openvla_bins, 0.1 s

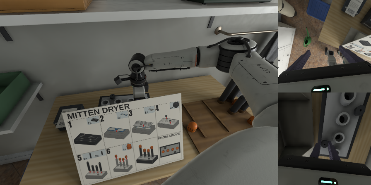R -5 82 621, 0 74 67, -10 -67 74, 30. L -385 190 228, 0 74 67, 73 -46 51, 128. Base. Head -32 42. Camera 569, 0 -74 -67

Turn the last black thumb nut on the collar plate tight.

128 128 128 128 157 154 2 128 128 128 128 128 128 255 128 128 128 128 128
